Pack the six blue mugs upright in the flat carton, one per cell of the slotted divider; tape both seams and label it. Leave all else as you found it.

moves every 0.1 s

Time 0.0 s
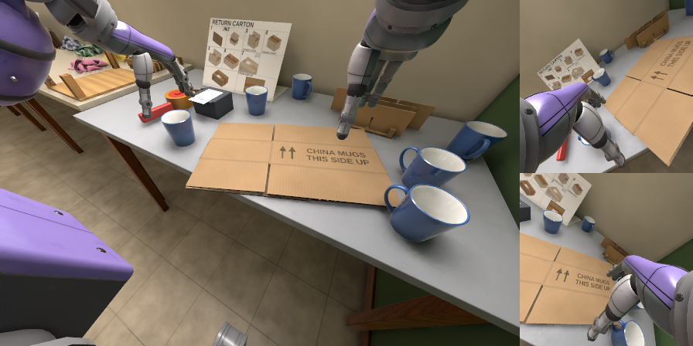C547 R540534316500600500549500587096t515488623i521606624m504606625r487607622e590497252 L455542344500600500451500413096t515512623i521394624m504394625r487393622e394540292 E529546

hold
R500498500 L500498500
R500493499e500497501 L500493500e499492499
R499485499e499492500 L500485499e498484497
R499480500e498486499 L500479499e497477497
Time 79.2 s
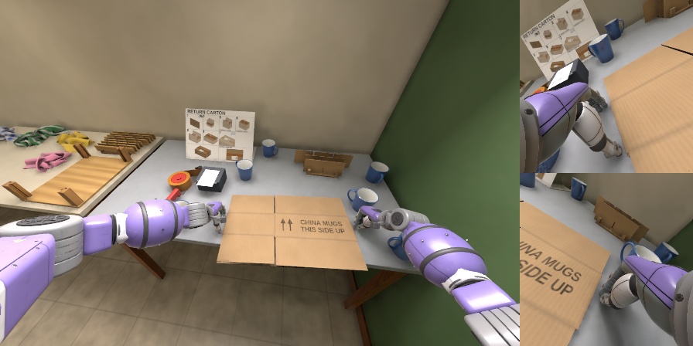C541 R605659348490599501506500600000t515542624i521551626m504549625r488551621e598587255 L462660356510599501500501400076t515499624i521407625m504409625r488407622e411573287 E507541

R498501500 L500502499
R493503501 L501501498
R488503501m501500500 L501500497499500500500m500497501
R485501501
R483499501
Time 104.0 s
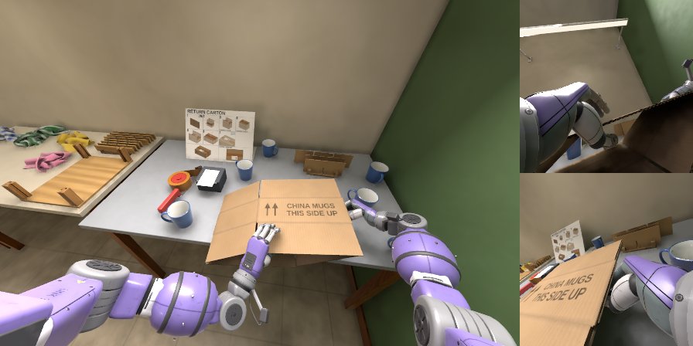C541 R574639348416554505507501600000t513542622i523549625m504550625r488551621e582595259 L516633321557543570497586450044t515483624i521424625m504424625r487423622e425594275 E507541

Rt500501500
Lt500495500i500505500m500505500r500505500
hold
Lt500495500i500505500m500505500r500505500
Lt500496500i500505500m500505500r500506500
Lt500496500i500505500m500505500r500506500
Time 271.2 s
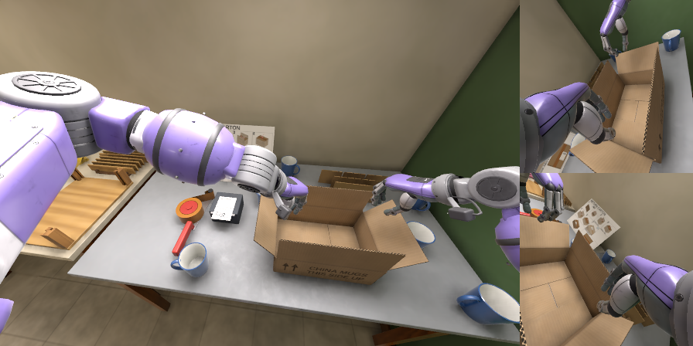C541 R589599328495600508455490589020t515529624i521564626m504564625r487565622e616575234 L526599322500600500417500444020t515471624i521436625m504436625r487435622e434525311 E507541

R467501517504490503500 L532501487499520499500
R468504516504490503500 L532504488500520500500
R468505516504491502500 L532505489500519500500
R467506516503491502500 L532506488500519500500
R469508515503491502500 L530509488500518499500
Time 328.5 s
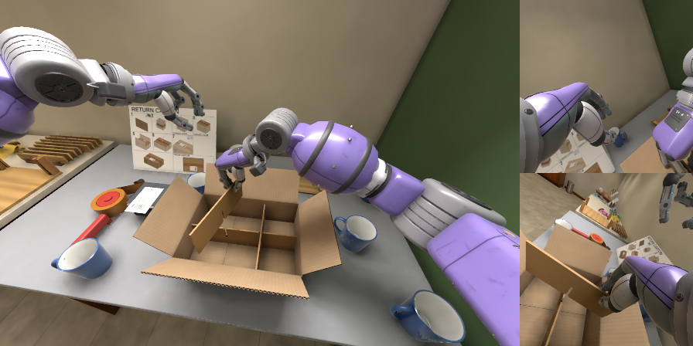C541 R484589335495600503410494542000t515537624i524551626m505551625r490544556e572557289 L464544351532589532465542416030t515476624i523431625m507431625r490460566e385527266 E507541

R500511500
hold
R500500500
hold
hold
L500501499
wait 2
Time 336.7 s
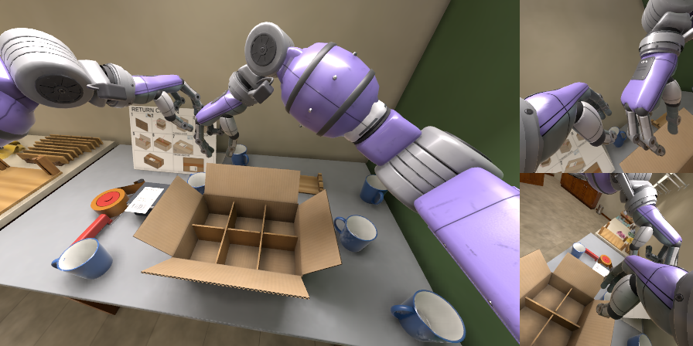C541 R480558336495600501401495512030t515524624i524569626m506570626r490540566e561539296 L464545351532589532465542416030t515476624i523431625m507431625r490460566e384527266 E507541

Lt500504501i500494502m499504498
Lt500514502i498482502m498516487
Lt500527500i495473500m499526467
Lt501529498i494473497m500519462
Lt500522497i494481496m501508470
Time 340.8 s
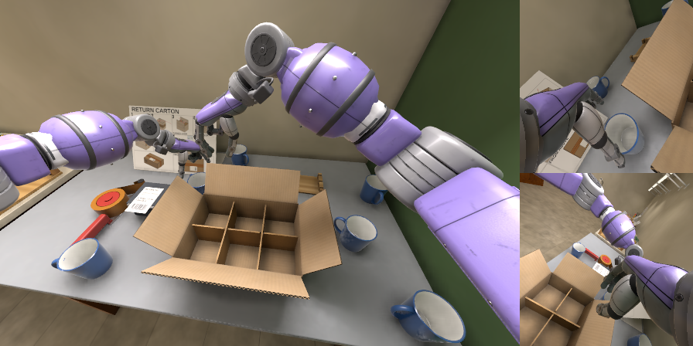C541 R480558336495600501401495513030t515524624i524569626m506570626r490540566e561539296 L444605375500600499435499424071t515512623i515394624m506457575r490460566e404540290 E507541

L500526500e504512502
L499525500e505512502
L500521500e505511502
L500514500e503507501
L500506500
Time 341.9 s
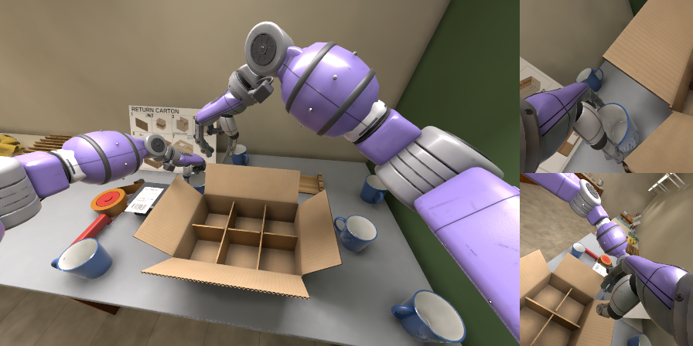C541 R480558336495600501401495512030t515524624i524569626m506570626r490540566e561539296 L444617375500600500436500424059t515505624i515406625m506457575r490460566e406546291 E507541

Lt500488500i500505500
Lt500491502i501510501m500500499r500500499
Lt501479503i502528501m500500497r500500497
Lt502464500i503541497
Lt502461499m500500497r500500497
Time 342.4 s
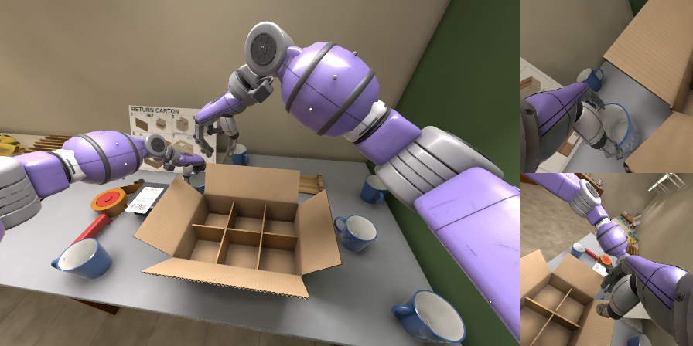C541 R480558336495600501401495512030t515524624i524569626m506570626r490540566e561539296 L444617375500600500436500424055t515502625i515408626m506457572r490460563e406546291 E507541

Lt502460498m500500497r500500497
Lt502461498m500500497
Lm500500497r500500497
hold
Lm500500497r500499497
hold
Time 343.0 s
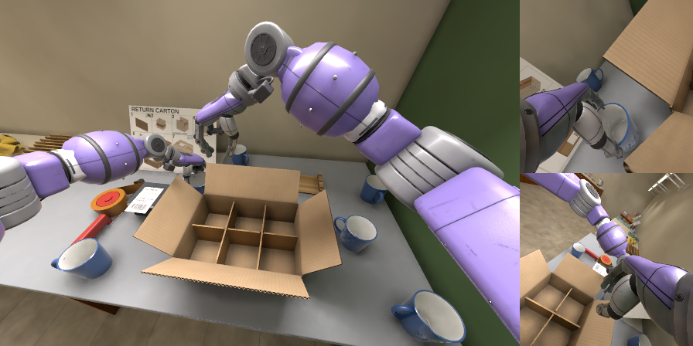C541 R480558336495600501401495512030t515524624i524569626m506570626r490540566e561539296 L444617375500600500436500424054t515502625i515408626m506456567r490460558e406546291 E507541

Lm500500497
Lm500499497r500499499
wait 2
Lm500499499r500499499
hold
L500501499
hold
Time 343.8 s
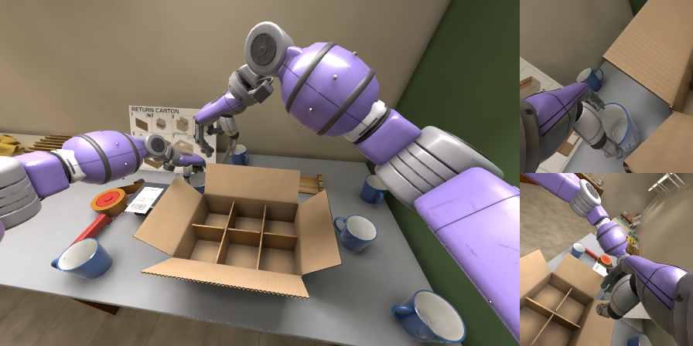C541 R480558336495600501401495512030t515524624i524569626m506570626r490540566e561539296 L444617375500600500436500424055t515501625i515408626m506455562r490457556e406546291 E507541

hold
R510500500501508500500 L500497499
R520499500501516501500e528500495 L500492500
R525498500501518502500 L501489500
R525498500501518502500 L501488500
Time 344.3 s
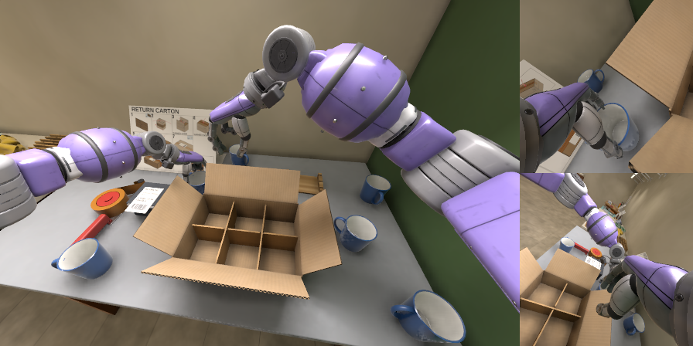C541 R488557336494600504406493533030t515524624i524569626m506570626r490540566e570540294 L444615375500600500436500424055t515501625i515408626m506455562r490457556e405545291 E507541

R524500500501519501500 L500489500
R524499500501519501500 L500488501
R524499500502519501500 L500487500
R524499500502519501500 L500486500
R524499500501519501500 L500484500
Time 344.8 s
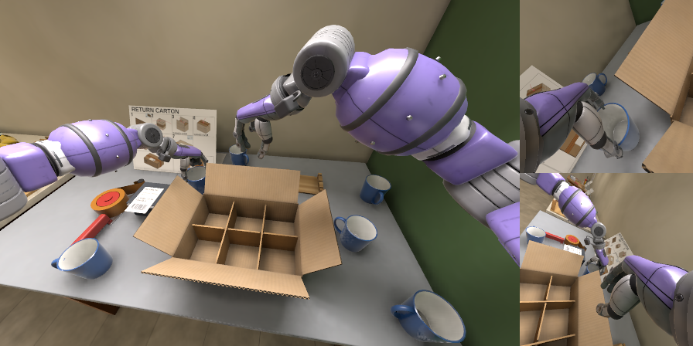C541 R499557336494599508422490561030t515524624i524569626m506570626r490540566e584541289 L444609375500600500435500424055t515501625i515408626m506455562r490457556e404542290 E507541

R523498500501518501500 L500485500
R524498500501518501500 L500485500
R524499500501518501500 L500485500
R524499500501519501500 L500484500
R524499500501519501500 L500485500
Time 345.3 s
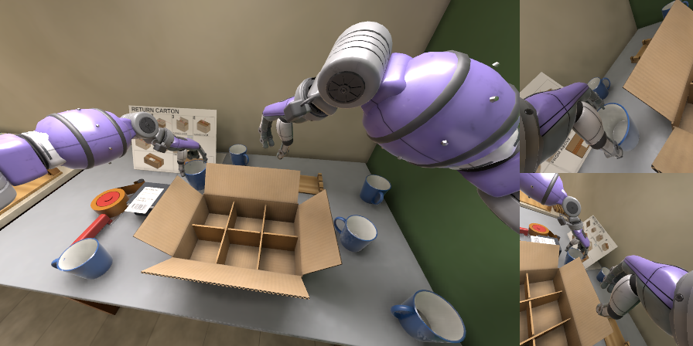C541 R513556336495599513450487586030t515524624i524569626m506570626r490540566e592541284 L444600375500600500436500424055t515501625i515408626m506455562r490457556e403539289 E507541

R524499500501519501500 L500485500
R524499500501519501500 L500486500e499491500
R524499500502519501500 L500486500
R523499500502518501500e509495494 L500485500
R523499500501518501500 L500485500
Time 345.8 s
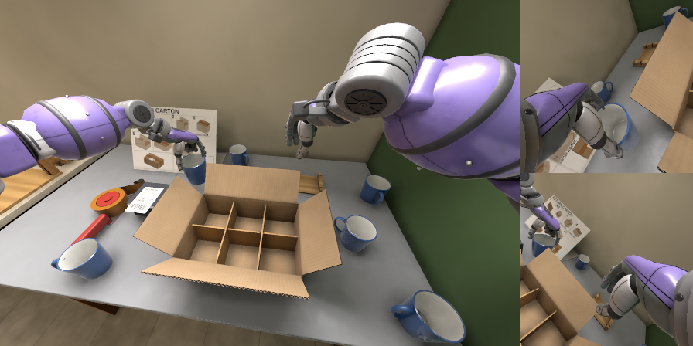C541 R526556337498599517483483597030t515524624i524569626m506570626r490540566e598540280 L444593375500600500436500424055t515501625i515408626m506455562r490457556e402535289 E507541

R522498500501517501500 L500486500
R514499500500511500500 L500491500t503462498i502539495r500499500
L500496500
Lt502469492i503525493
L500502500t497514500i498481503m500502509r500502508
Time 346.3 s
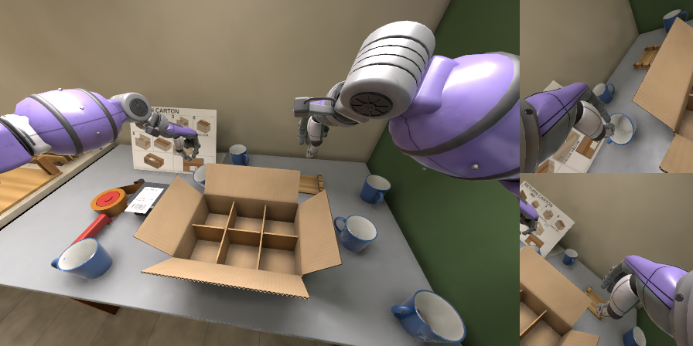C541 R531555337499599517496483598030t515524624i524569626m506570626r490540566e599539279 L444590375500600500436500424000t518461621i518447621m506455563r490457556e402534289 E507541

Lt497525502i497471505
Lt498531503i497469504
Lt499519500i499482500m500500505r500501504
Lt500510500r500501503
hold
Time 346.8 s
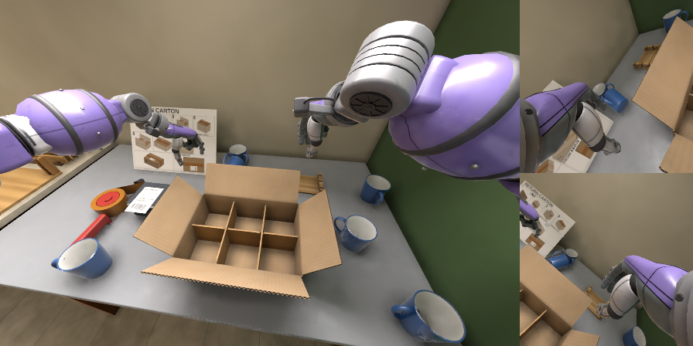C541 R531555337499599517496483598030t515524624i524569626m506570626r490540566e599539279 L444590375500600500436500424046t515495625i515411625m506457574r490460566e402534289 E507541

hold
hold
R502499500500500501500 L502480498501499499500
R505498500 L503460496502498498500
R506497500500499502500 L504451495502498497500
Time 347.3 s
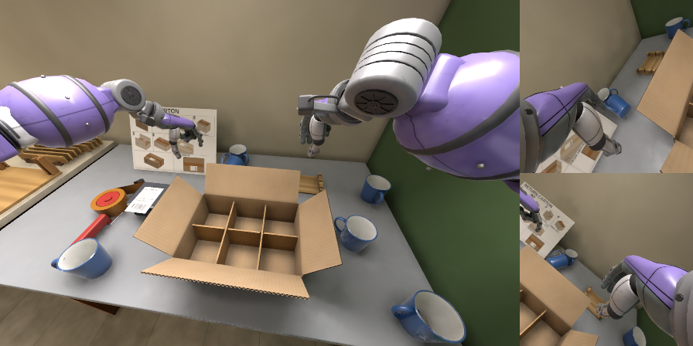C541 R532555337498599517496483598030t515524624i524569626m506570626r490540566e600539278 L445579374502600502437503422047t515496625i515410625m506457574r490460566e400531287 E507541

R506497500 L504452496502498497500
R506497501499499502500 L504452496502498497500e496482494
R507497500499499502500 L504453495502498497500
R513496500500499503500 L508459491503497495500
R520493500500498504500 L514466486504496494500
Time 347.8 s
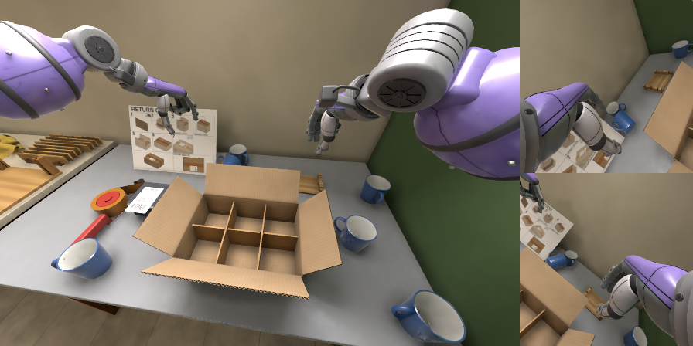C541 R537553337493598516494483598030t515524624i524569626m506570626r490540566e604539275 L448555370509599507441511420047t515496625i515410625m506457574r490460566e397524284 E507541

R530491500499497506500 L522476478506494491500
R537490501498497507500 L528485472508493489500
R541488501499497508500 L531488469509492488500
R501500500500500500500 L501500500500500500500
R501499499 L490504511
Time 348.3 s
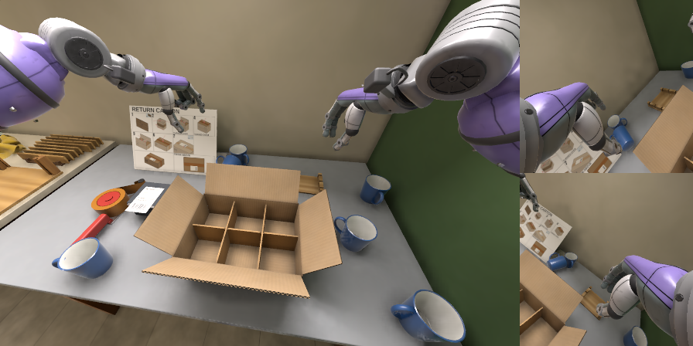C541 R545550337487598515492484598030t515524624i524569626m506570626r490540566e611540268 L456549364517597516449523417047t515496625i515410625m506457574r490460566e391524277 E507541

hold
hold
hold
hold
B501502505
B503507517
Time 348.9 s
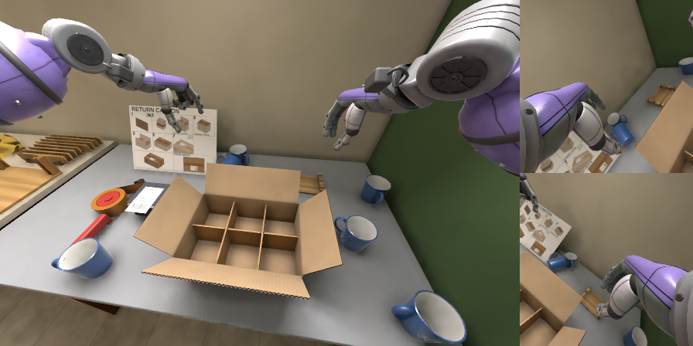C541 R546550337487598515492484598030t515524624i524569626m506570626r490540566e610540268 L456550364517597515448522418047t515496625i515410625m506457574r490460566e392524278 E507541

B506514534
B508521549
B510527561
B511531568
B511531569
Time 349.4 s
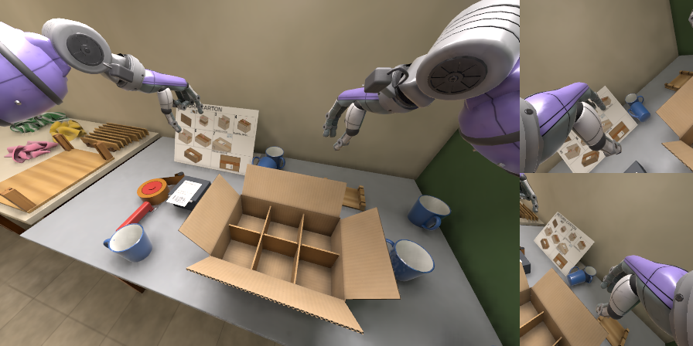C541 R545550337487598514492484598030t515524624i524569626m506570626r490540566e607540272 L456550364517597515448522417047t515496625i515410625m506457574r490460566e388524276 E507541

B510528566
B510525560
B508521548
B505514532
B503507516
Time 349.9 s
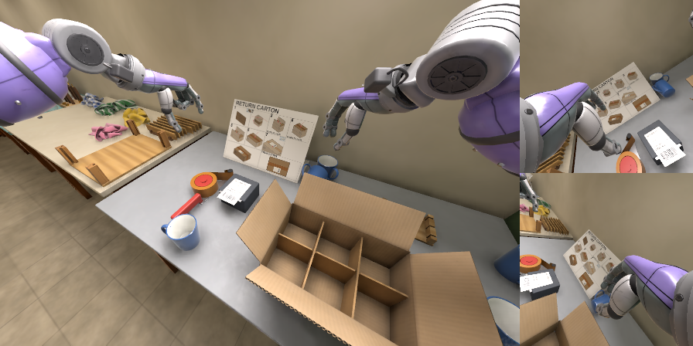C541 R546550337487598514492485599030t515524624i524569626m506570626r490540566e611540267 L456550364517597515448522418047t515496625i515410625m506457574r490460566e393524277 E508541

B503503509
B506505518
B511511535
B517518551
B520522561
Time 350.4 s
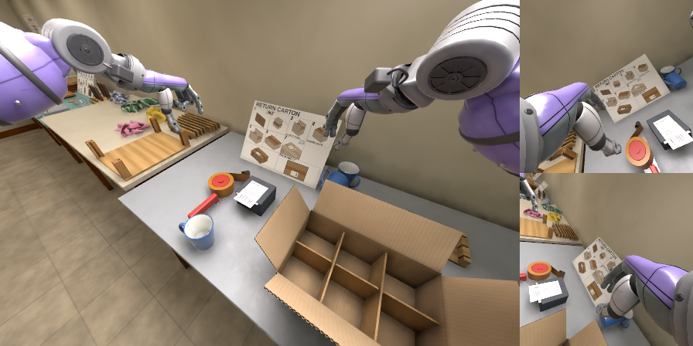C541 R545550337487598515492484598030t515524624i524569626m506570626r490540566e607540272 L456550364517597515448522418047t515496625i515410625m506457574r490460566e389524277 E507541

B522524567
B522524568
B522523566
B519520558
B514515543
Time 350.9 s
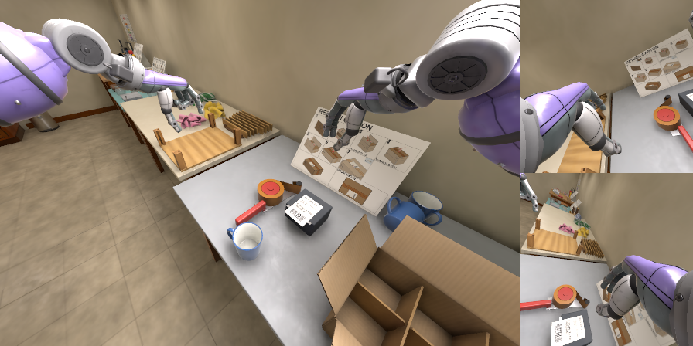C541 R545550337487598514492485598030t515524624i524569626m506570626r490540566e609540271 L456550364517597515448522417047t515496625i515410625m506457574r490460566e390524276 E507541

B509510528
B504504512
hold
hold
hold
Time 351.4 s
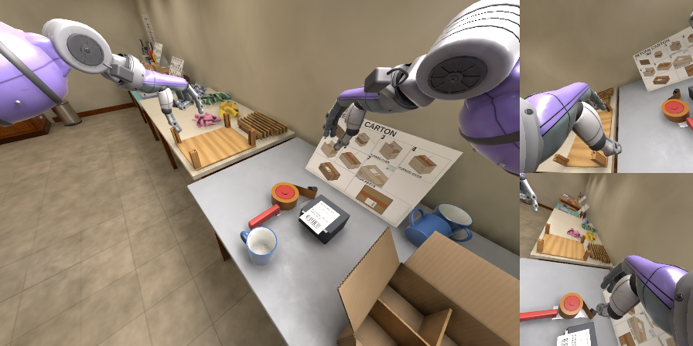C541 R546550337487598514492484598030t515524624i524569626m506570626r490540566e610540268 L456550364517597515448522418047t515496625i515410625m506457574r490460566e392524278 E508541

hold
hold
hold
hold
Ri500501500
Rt500496501i499506501m500496497
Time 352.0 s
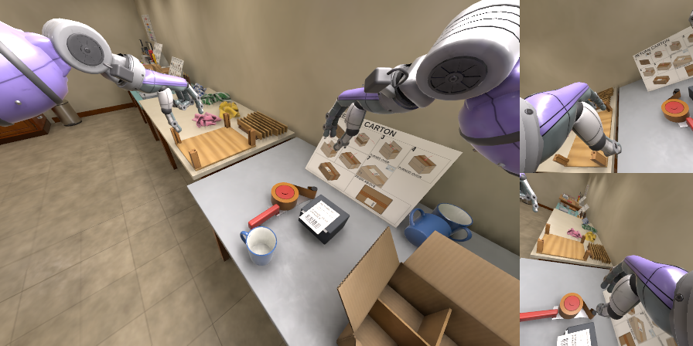C541 R545550337487598515492484598031t515524624i524570626m506569626r490540566e610540268 L456550364517597515448522418047t515496625i515410625m506457574r490460566e392524278 E507541

Rt500485502i497518502m499483486
Rt500473501i496528500m499476469
Rt500471498i495529497m500479460
Rt500478496i494518496m501493469
Rm501500482
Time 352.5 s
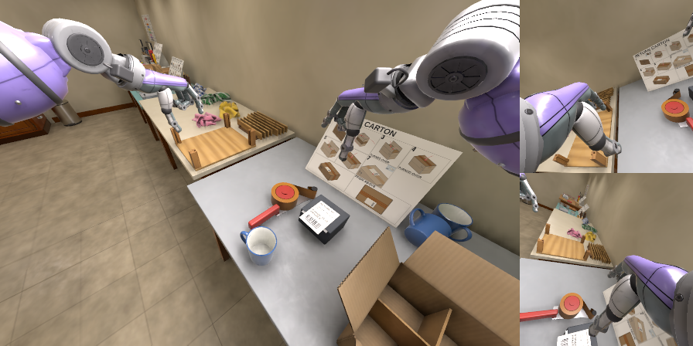C541 R545550337487598515492484598068t515491624i517604624m506544581r490540566e610540268 L456550364517597515448522418047t515496625i515410625m506457574r490460566e392524278 E507541

Rm500500491
hold
Rm500499498
hold
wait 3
R520509498498498499500
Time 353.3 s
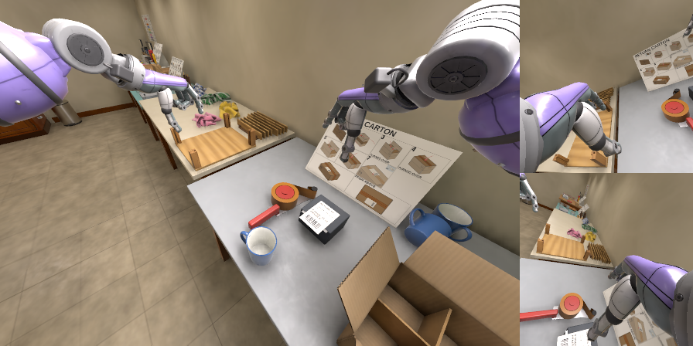C541 R546550337487598514491485598070t515488623i515602625m506543574r490540566e611540268 L456550364517597515448522418047t515496625i515410625m506457574r490460566e392524278 E507541

R541519495497496498500
R550522494497496498500
R549522494497496498500
R550523495496495497500i500503499
R548522495496495497500
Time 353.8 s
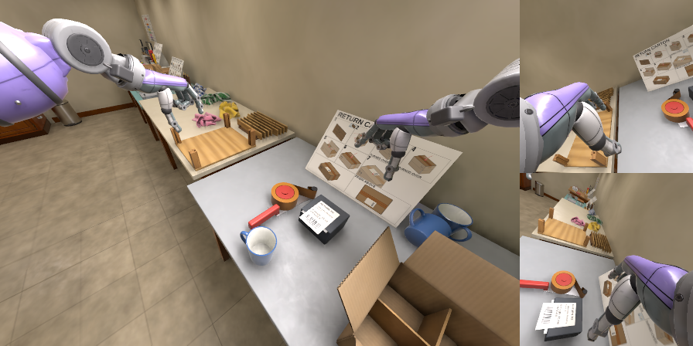C541 R573562334491599507483492598071t515487623i515603625m506543574r490540566e621543250 L456550364517597515448522418047t515496625i515410625m506457574r490460566e392524278 E507541

R548522495496496497500
R549522494496496497500
R550523494496496498500e508495477
R548522495497496498500
R549522495497496497500
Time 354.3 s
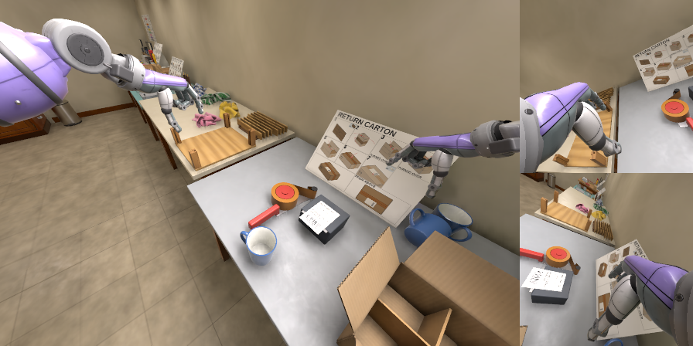C541 R599574330495600500475499597072t515488623i515605624m506543574r490540566e625542238 L456550364517597515448522418047t515496625i515410625m506457574r490460566e392524278 E507541

R548522494497496497500
R549523494498497497500
R549523494498497497500
R548522494497497498500
R548522494497497498500
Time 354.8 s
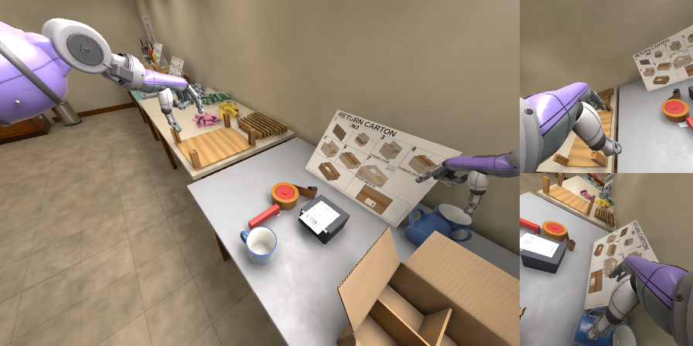C541 R623585327499600495470504595072t515488623i515605624m506543574r490540566e626543234 L456550364517597515448522418047t515496625i515410625m506457574r490460566e392524278 E507541

R548523495498497497500
R548522495498497497500
R549522494497496497500
R545520495498497497500
R529513497499498498500
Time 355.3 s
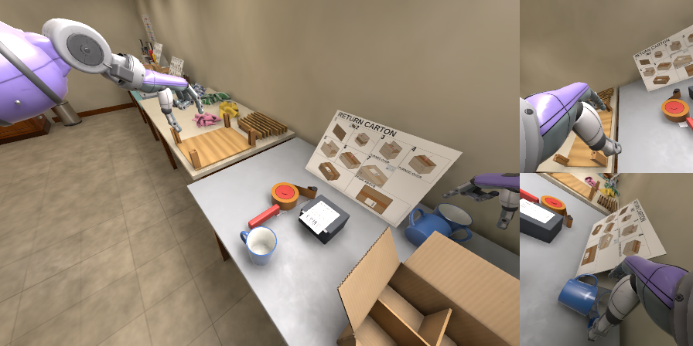C541 R650598323503600491464510593072t515487623i515605624m506543574r490540566e623547243 L456550364517597515448522418047t515496625i515410625m506457574r490460566e392524278 E507541

hold
R501500500
hold
hold
hold
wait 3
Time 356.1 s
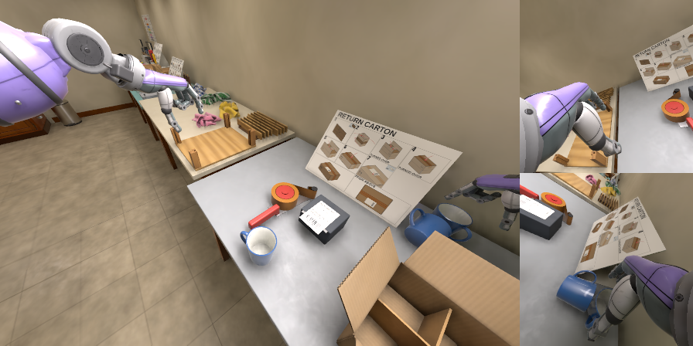C541 R651598323504599491463510593072t515487623i515605624m506543574r490540566e622547245 L456550364517597515448522418047t515496625i515410625m506457574r490460566e392524278 E507541

hold
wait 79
R499510505506497502500t501502501i500499500
R498521509511494505500
R498527508510495505500t500502501
R499526506507497503500
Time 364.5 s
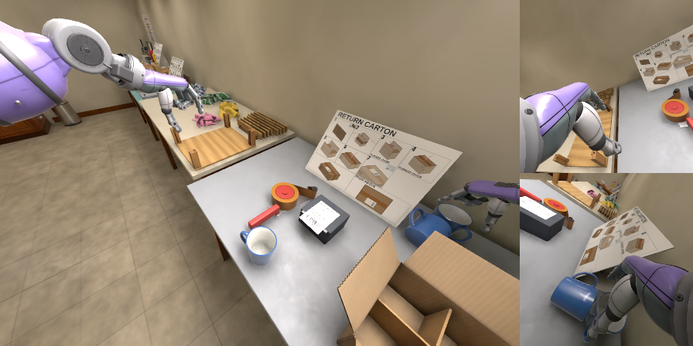C541 R650607327498600503458497591067t515489624i516599626m506543574r490540566e620552247 L456550364517597515448522418047t515496625i515410625m506457574r490460566e392524278 E507541

R499526503
R499525502501499500500
R499524502
R499523502
R497520504
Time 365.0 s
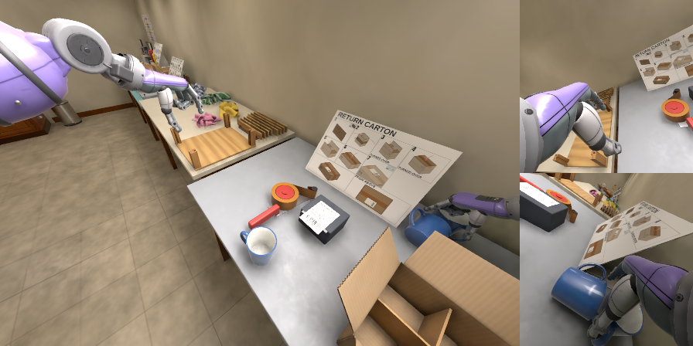C541 R649620328498600505456495590067t515490624i516599626m506543574r490540566e616557253 L456550364517597515448522418047t515496625i515410625m506457574r490460566e392524278 E507541

R496516505
R496513505
R496513504
R496516503i500506498
R495519501e484497524
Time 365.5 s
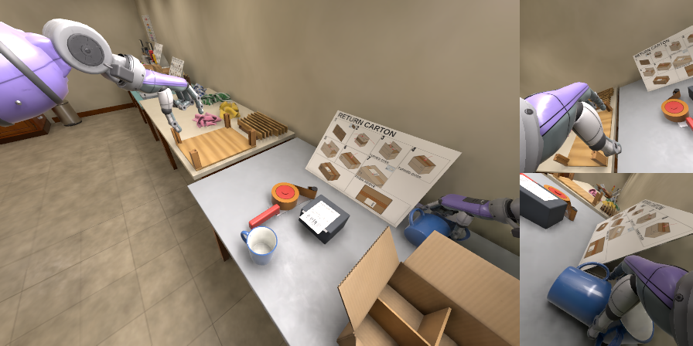C541 R648624332498600508456492590067t515490624i515601625m506543569r490540566e612558262 L456550364517597515448522418047t515496625i515410625m506457574r490460566e393524279 E507541

R496518499i500507498m500500505e488499517
Ri500503499e493503507
R500517495m500500508
Rm500501509
Rt500503501i500501500m500501510
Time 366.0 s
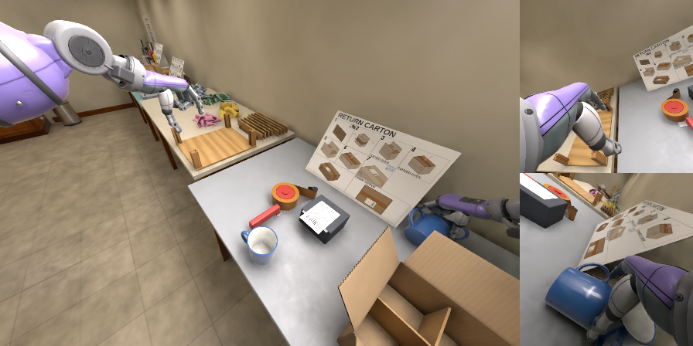C541 R648624333499600508456492589070t515488623i515603625m507542567r490540566e609556267 L456550364517597515448522418047t515496625i515410625m506457574r490460566e393524279 E507541

Rt500501500i500497500m499502510
Ri500492501m499502508
Rt499500500i500487501m499501507
Rt500505501i500497501m500501506r500500499
Rt500509503i500496502m500501504r500500497
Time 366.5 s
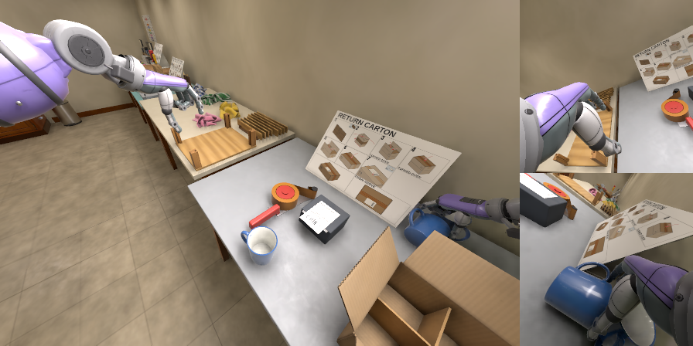C541 R648625333499600508456492590064t515489623i515594626m506543567r490540565e609556267 L456550364517597515448522418047t515496625i515410625m506457574r490460566e393524278 E507541

Rt500514503i500492500m500501500
Rm500501499r500500497
Rt500509502m500501498r500500497
Rt501507501i500498500m500501498r500500497
Rt501508500i500497500m500501498r500500497
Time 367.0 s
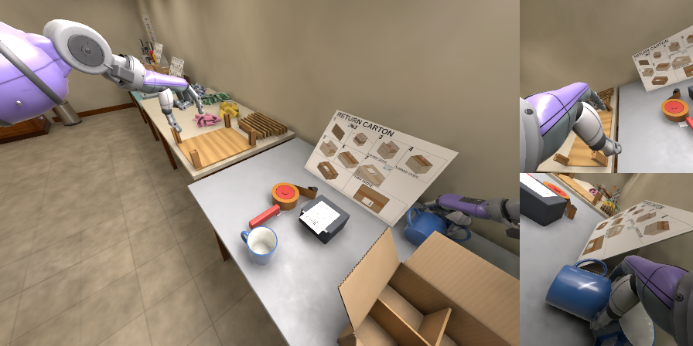C541 R648625333500600509456492589050t514500626i515584626m506544564r490541562e609556266 L456550364517597515448522418047t515496625i515410625m506457574r490460566e393524278 E507541

Rt501507500r500500497
Ri500497500
Rt501506499i500496499m500500499r500501497
Rt501499498i500508499m500499508r500499506
Rr500499507
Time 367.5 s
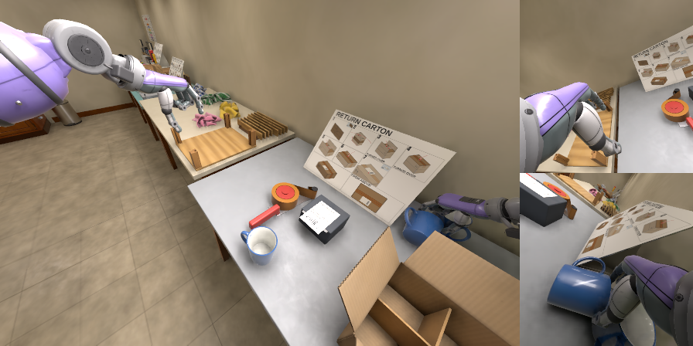C541 R648625333499600509456492589043t515506624i515584625m507544565r490540562e609556266 L456550364517597515448522418047t515496625i515410625m506457574r490460566e393524278 E507541

Rr500499507
Rt500499500m500500507r500500505
Rm499500507r500500504
Rm499500508r500501504
Rm499500510
Rm500500511
Rm500501512
Rm500502512
Rm499502513r499501501
Rm499502514
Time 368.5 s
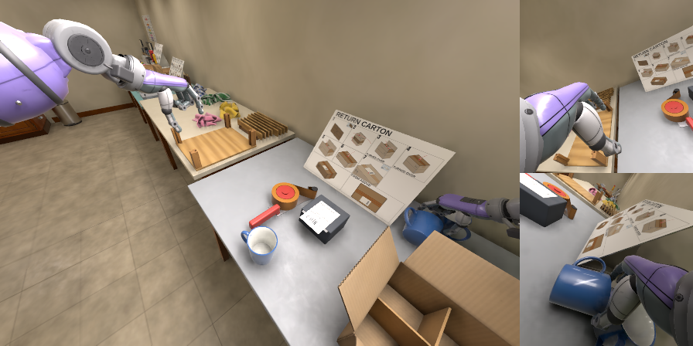C541 R648624333499600508456492590047t515504624i515589625m506543567r490540568e609556267 L456550364517597515448522418047t515496625i515410625m506457574r490460566e393524279 E507541

Rm499503515r500501500
Rm499503516
Rm499504517r500500499
Rm499503516
Rm499503517
Rm499504518r500500499
hold
Rm500505518r500499499
Rm500505519
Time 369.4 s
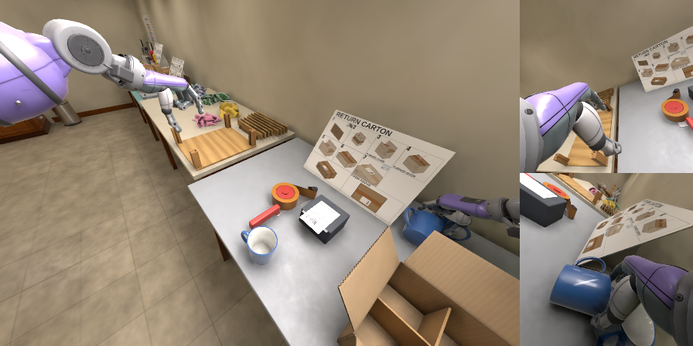C541 R648624333499600507457493590046t515504624i515589625m506542569r490541566e609556267 L456550364517597515448522418047t515496625i515410625m506457574r490460566e393524279 E507541

hold
Rm499506519
Rm500499496
Rm500497491r501500503
Rm500497491r501500504
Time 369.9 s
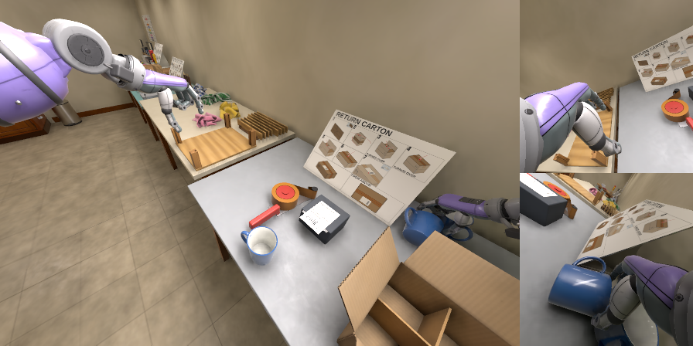C541 R648625333500600508456492589048t515504624i515589625m506545582r490540563e608556266 L456550364517597515448522418047t515496625i515410625m506457574r490460566e393524278 E507541

Rm500498493
Rm500500495
Rr500500505
Rr500501505
Rr500501505
Rr500501505
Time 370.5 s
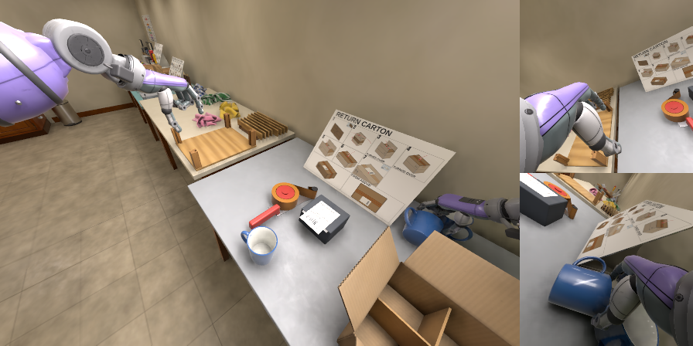C541 R648625333500600509456492589048t515504624i515589625m506544575r490540564e609556266 L456550364517597515448522418047t515496625i515410625m506457574r490460566e393524278 E507541

Rr500501505
Rr500501505
R499513493
R500508492r500501505e514510477
R500501491r500500505e520511466
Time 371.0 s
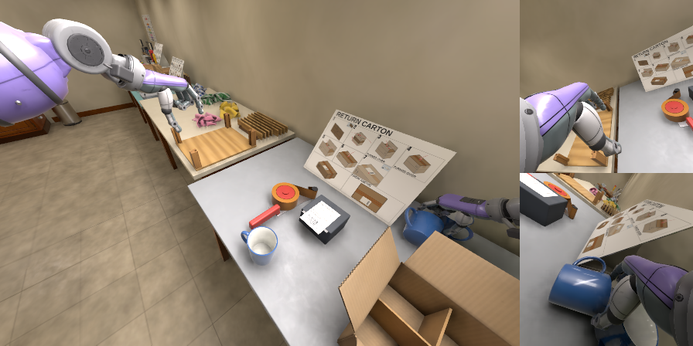C541 R648624332500600507456493590048t515504624i515589625m506544575r490541567e611557262 L456550364517597515448522418047t515496625i515410625m506457574r490460566e393524278 E508541

R500494491r500500505
R499487493
R499476495r500500499
R500469495r500500496
R502466496
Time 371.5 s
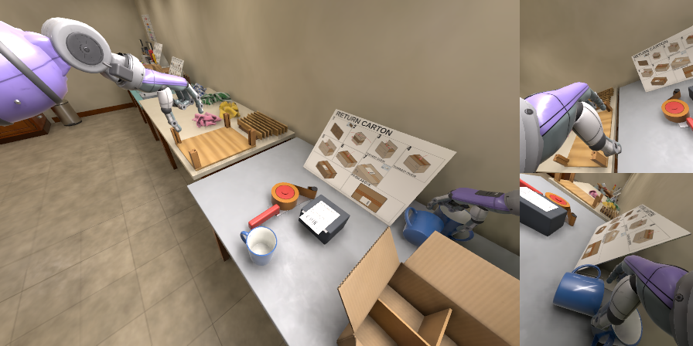C541 R648613329498600505456495590048t515504624i515589625m506544575r490540568e618556249 L456550364517597515448522418047t515496625i515410625m506457574r490460566e392524278 E507541

R502466496
R501465496
R501467496
R501479498
hold
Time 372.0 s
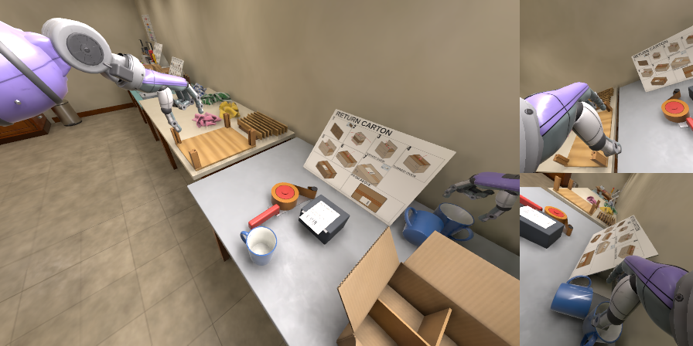C541 R648598327498600505456495590048t515504624i515589625m506544575r490540567e622550244 L456550364517597515448522418047t515496625i515410625m506457574r490460566e392524278 E507541

hold
R500501500
Rt499494500i506506500m500495500r500496501
Rt498492501i505500502m500499505r499500507
Rt498492501i504499502m499503508r499502508
Rt498492499i501500501m499503509r499502508
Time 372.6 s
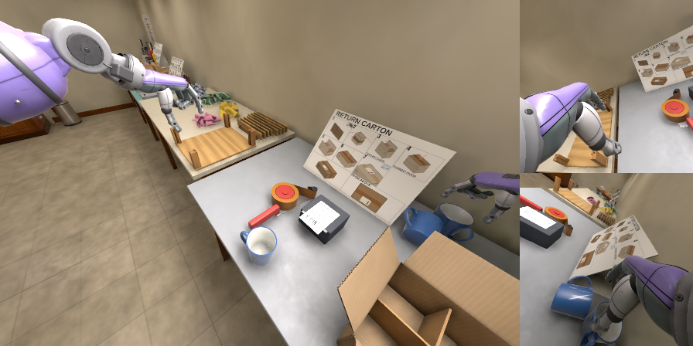C541 R648598327498600505456495590056t513496625i520591627m506543579r490540572e622550244 L456550364517597515448522418047t515496625i515410625m506457574r490460566e392524278 E507541

Ri500504500m499504509r499503508
Ri500506500m500505509r499504508
Ri500505500m500505509r499504508
Ri501507499m500506508r500505508
Ri500506498m500507508r500506508
